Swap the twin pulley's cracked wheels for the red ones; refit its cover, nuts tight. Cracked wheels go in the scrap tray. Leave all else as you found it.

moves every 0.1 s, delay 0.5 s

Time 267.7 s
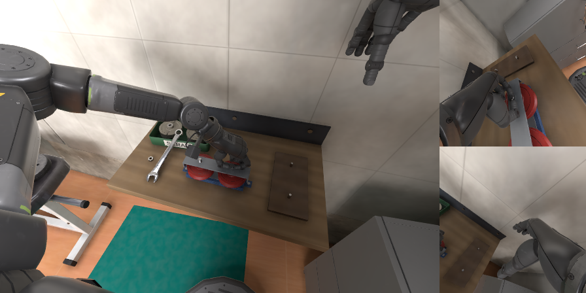C547 R567539336500600500523500597096t515488623i521606624m504606625r487607622l472604602e614524271 L512620337500600501400500509005t517467606i518440608m507455563r490458556l478459551e416541321 E514546

L499501497500564500500
L498501496500565500500e572505509
L498501496500565500500e572501504
L497501497500565500500e569499500
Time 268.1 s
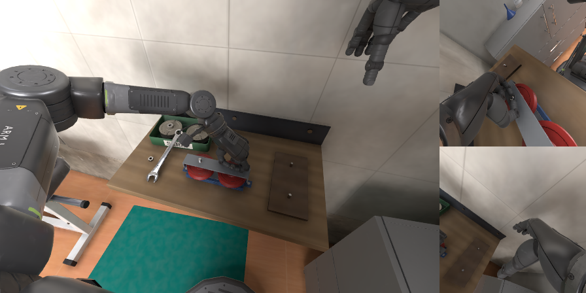C547 R567539336500600500523500597096t515488623i521606624m504606625r487607622l472604602e614524271 L512620337500600501414500551005t517467606i518440608m507455563r490458556l478459551e419550324 E514546

L496501497501565500500
L496501497501562501500e553494494
L496501498501544501500e539491494
L497501499501521501500e526495495
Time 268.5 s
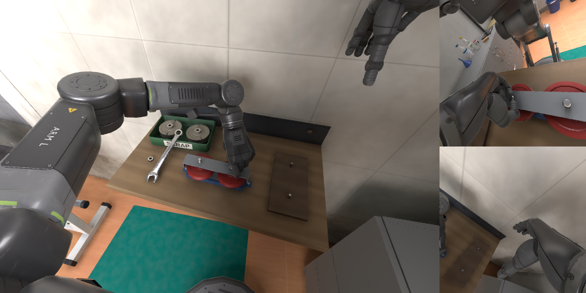C547 R567539335500600500523500597096t515488623i521606624m504606625r487607622l472604602e613524270 L512620336501600499482501598005t517467606i518440608m507455563r490458556l478459551e438555328 E514546

hold
hold
hold
L497501499t500498498i501504498
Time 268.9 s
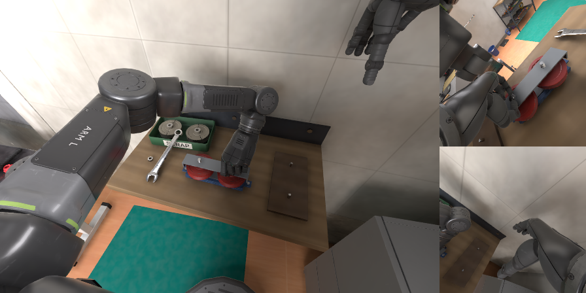C547 R566539335500600500523500597096t515488623i521606624m504606625r487607622l472604602e613524271 L512620335501600499562501579005t518468606i518441608m507455563r490458556l478459551e456554328 E514546

Lt500499500i500501500
L497500499501498500500t500501500i500499500
L497500499501497500500t500502500i500498500
L497499499501493500500t500502499
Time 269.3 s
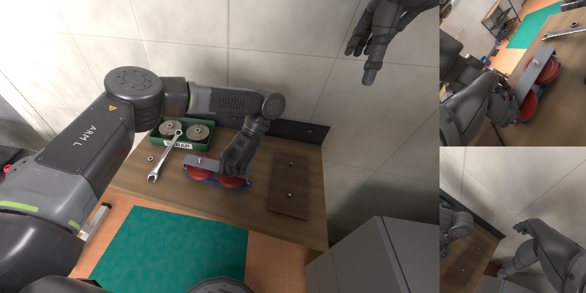C547 R566539336500600500523500597096t515488623i521606624m504606625r487607622l472604602e613524271 L512620335500600499569501572005t518468606i518441608m507455563r490458556l478459551e459553328 E514546

L497498500501485500500t500503499i500497499
L498498500501467500500t499506500i499493500m500501503r500501502l500501502e498503500
L499499501500450499500t499507500m500501506r500501504l500501503
L499499501500439499500t499503500l501502506e472503502
L498500501500437499500t500499500m500500506r500501506l500500504
L498500501500437500500t500498500m500500506l500500502e460497499
